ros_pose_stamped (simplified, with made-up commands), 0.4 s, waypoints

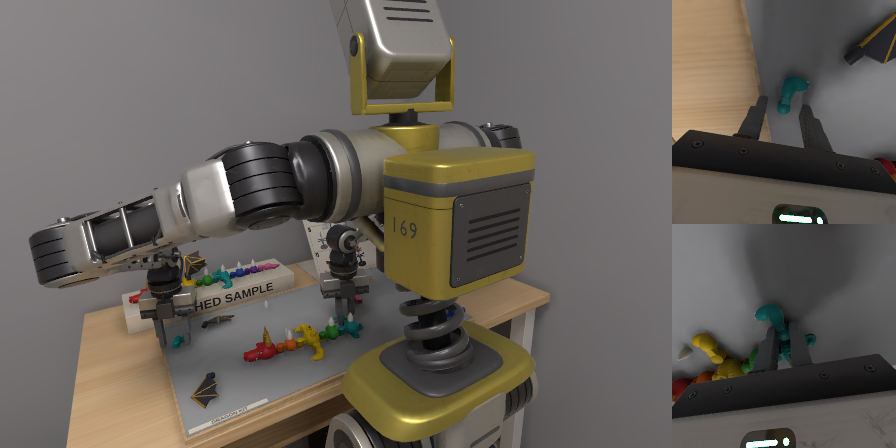R 320 -56 30, 0 1 -100, -32 -95 -1, 16. L 461 320 34, -1 0 -100, -31 -95 0, 43. Base. Camera -405 377 516, 83 -48 -27, -51 -86 -4
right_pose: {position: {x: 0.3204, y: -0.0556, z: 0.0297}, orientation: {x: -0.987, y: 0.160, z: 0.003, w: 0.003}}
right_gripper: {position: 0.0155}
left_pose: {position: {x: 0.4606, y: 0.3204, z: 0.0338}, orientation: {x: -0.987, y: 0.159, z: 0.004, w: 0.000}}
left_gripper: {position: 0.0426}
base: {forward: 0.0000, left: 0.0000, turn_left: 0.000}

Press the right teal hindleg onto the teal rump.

right_pose: {position: {x: 0.3204, y: -0.0556, z: 0.0297}, orientation: {x: -0.987, y: 0.160, z: 0.002, w: 0.003}}
right_gripper: {position: 0.0425}
left_pose: {position: {x: 0.4606, y: 0.3205, z: 0.0295}, orientation: {x: -0.987, y: 0.159, z: 0.003, w: 0.001}}
left_gripper: {position: 0.0004}
base: {forward: 0.0001, left: 0.0000, turn_left: 0.000}
